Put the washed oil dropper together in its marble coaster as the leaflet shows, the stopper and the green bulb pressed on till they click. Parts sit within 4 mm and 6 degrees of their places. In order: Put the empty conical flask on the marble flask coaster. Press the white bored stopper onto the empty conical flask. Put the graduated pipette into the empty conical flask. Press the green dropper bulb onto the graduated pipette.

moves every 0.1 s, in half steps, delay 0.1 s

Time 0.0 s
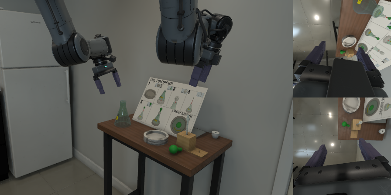C514 R547536455480597516553496585094e515499373 L454560514536593499568475569094e435509429

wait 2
Re510494505
Re518492508
Re518490508
hold
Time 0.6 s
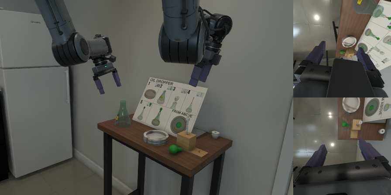C514 R546536455480597517553496585094e517498374 L454560514536593499568475569094e436509429

hold
hold
hold
B501500502
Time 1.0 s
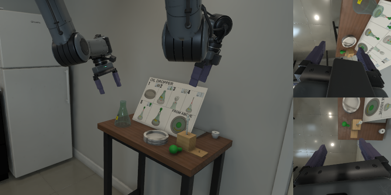C514 R547536455480597517553496585094e518497375 L454560514536593499568475569094e436509429

B503502510
B507506523
B511510537
B515514550
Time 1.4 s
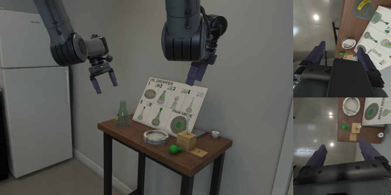C514 R541536465479597515547496588094e517497383 L445560518536593501563475573094e431509432

B518517560
B520518567
B521519571
B520519571
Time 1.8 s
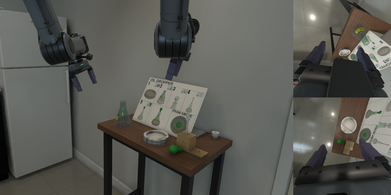C514 R521536489477597511532496595094e514497401 L418559525536593507550475583094e422509437

B520519569
B518517563
B516515555
B513512544
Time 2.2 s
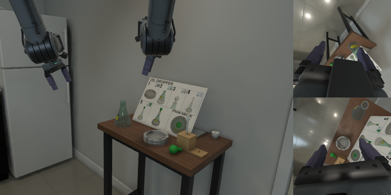C514 R491536515475597506510496599094e501497430 L382559527533593515530474592094e403508442

B509508531
B505504516
hold
hold
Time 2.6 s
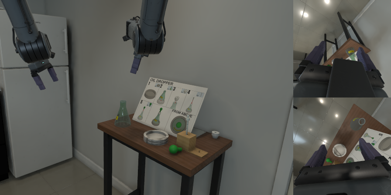C514 R482536521475597504504496600094e497497437 L372559526532593517524475594094e399508443

hold
hold
hold
hold
R503496505503494496500
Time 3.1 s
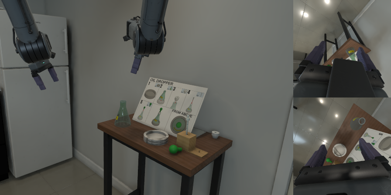C514 R482536520475597505504496600094e497497436 L373560526532593517525475594094e399509443

R508488511507482491500
R513480520515470484500
R516472527520458477500
R517464533523446469500
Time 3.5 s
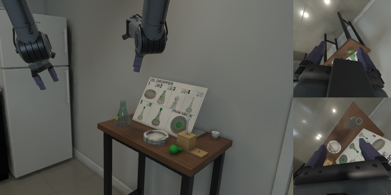C514 R484533523483598509486489598094e499497437 L373560526532593517525475594094e399509443

R516454539524434461500
R509446544525424455500
R503440547527414448500
R492438547528402440500
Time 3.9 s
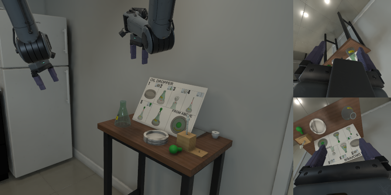C514 R487522532505597524434485574094e505495440 L373560526532593517525475594094e399509443

R479438545525394433500
R463440539520388424500
R449448528517382418500
R437464514512378413500
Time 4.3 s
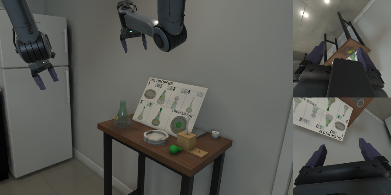C514 R481508542523582553404527500094e515492442 L373559526532593517525475594094e399509443

R427486499507378408500
R424508480503378405500e560474507
R430534458497378402500e560470507
R445558441493382404500
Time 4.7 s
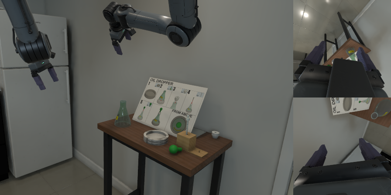C514 R465507539514564575478576439094e527487444 L373559526532593517525475594094e399509443

R461578429489384405500
R485588429484388406500
R509584441483398416500e540470502
R526570462483414430500e532472503
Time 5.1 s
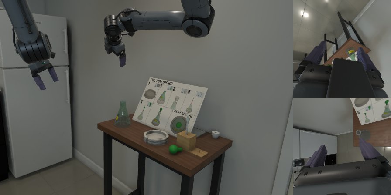C514 R459524525495568573578548460094e539479446 L373560526532593517525475594094e399509443

R532550487484430445500e521470509
R532530513488444460500e512470514
R532514529490456472500e508472515
R527502537493466481500e504476515
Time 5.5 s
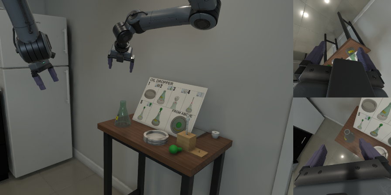C514 R466534523490578562599511504094e545472448 L373560526532593517525475594094e399508443

R518494537498474486500e500480512
R513492530500482490500e498484510
R511492522499488494500
R506494515500492498500
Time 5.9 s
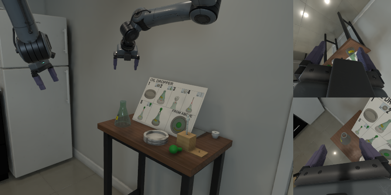C514 R470533531487580558597500522094e545467451 L373560526532593517525475594094e399508443

hold
R500500500500500500500
hold
R500500500
hold
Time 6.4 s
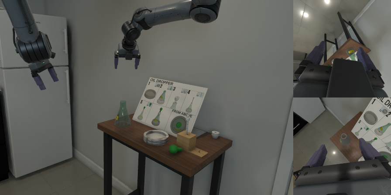C514 R470532532486580558597500524094e545467452 L373560526532593517525475594094e399508443

R500506500e500508500 L500506500e500506500
R500516500e498518500 L500516500e500518500
R500528498e500530500 L500528500e500530500
R500538498e500538500 L500538500e500538500
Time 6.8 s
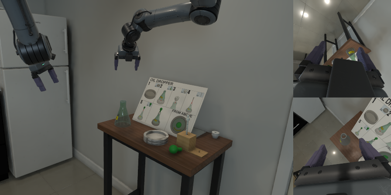C514 R470535532486580558597500524094e545469451 L373562526532593517525475594094e399510443

R500548500e498544500 L500548500e504540503
R500552500e498544500 L500550500e506540503
R500548500e498544500 L500548500e504540503
R500542500e498542500 L500544500e500540500
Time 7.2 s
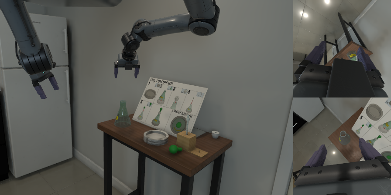C514 R470546532486580558597500524094e545478451 L373573526532593517525475594094e399518443

R500540500e500540500 L500542500e500540500
R500538500e500538502 L500538500e498540498
R500538502e500540502 L500538500e498542498
R500542500e498544500 L500542500e500542500
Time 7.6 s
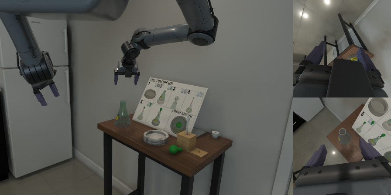C514 R470554532486580558597500524094e545487451 L373582526532593517525475594094e400527443

R500542500e498544500 L500542498e500542500
R500540500e500540500 L500540500e500540500
R500540500e500540500 L500540500e500540500
R500540500e500540500 L500540500e500540500
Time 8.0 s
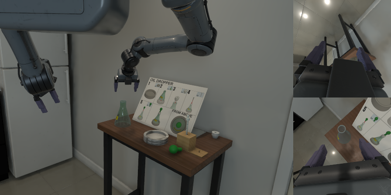C514 R470564532486580558597500524094e545496451 L373591526532593517525475594094e400536443

R502538500e500540500 L500538500e498540500
R502538500e500538502 L500538500e498540500
R500534500e500538502 L500534500e496542497
R498522500e500532502 L500524500e493540495
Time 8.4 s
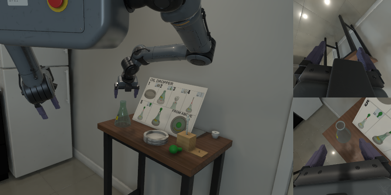C514 R470572532486580558597500524094e545505451 L373599526532593517525475594094e399545443

R500510500 L498510500
hold
hold
hold
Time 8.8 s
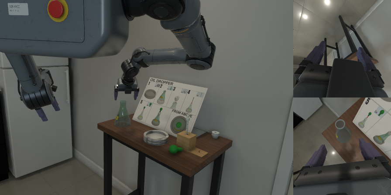C514 R470574532486580558597500524094e545509451 L373601526532593517525475594094e398550443

hold
R496498515500500500492
R492494535498500500472
R490490551
